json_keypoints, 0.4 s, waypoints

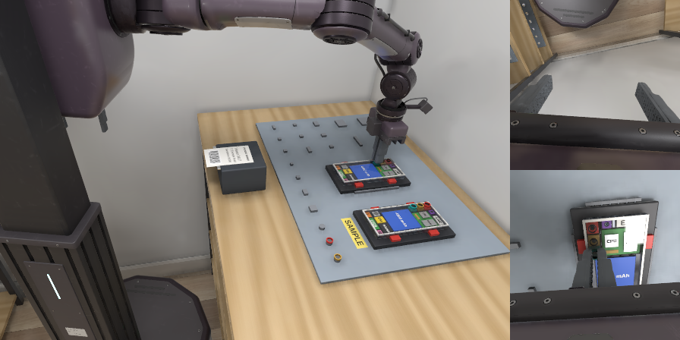R 227 -704 49, 0 0 -100, -96 -29 0, 6. L 281 122 51, 0 0 -100, 0 100 0, 110. Base. Camera -590 -437 588, 80 6 -60, 9 -100 2
{"right": {"points": [227.1, -703.6, 169.1, 239.3, -699.7, 49.1, 214.2, -707.3, 49.2]}, "left": {"points": [281.5, 121.6, 171.0, 281.3, 186.7, 51.1, 281.3, 56.7, 50.9]}, "base": [0.0, 0.0, 0.000]}

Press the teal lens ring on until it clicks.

{"right": {"points": [213.3, -697.8, 181.4, 236.3, -690.4, 61.3, 189.3, -704.7, 61.5]}, "left": {"points": [281.6, 121.1, 170.8, 281.3, 186.4, 50.9, 281.3, 56.4, 50.6]}, "base": [-0.1, 0.0, 0.000]}
